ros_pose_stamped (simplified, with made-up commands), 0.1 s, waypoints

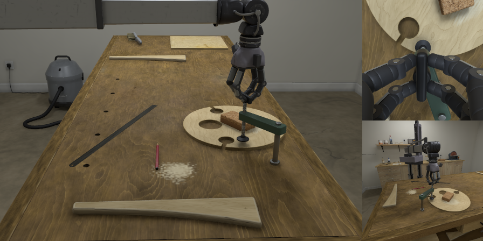R 717 784 169, 0 0 -100, 42 91 0, 9, tips 19 -13 145, 18 12 144, -18 11 144, -18 -14 145. Camera 1294 -128 559, -62 67 -41, 73 68 1
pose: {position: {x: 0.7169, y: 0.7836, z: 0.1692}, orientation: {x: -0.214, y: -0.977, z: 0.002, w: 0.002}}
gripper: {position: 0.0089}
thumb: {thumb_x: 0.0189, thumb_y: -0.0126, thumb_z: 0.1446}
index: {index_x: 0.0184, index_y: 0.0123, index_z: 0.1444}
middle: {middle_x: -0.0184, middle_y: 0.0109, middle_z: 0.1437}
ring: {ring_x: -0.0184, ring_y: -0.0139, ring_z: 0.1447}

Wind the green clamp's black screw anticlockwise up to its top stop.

pose: {position: {x: 0.7203, y: 0.7838, z: 0.1683}, orientation: {x: 0.150, y: -0.989, z: -0.001, w: -0.001}}
gripper: {position: 0.0000}
thumb: {thumb_x: 0.0189, thumb_y: -0.0086, thumb_z: 0.1426}
index: {index_x: 0.0184, index_y: 0.0063, index_z: 0.1424}
middle: {middle_x: -0.0184, middle_y: 0.0065, middle_z: 0.1423}
ring: {ring_x: -0.0184, ring_y: -0.0048, ring_z: 0.1415}
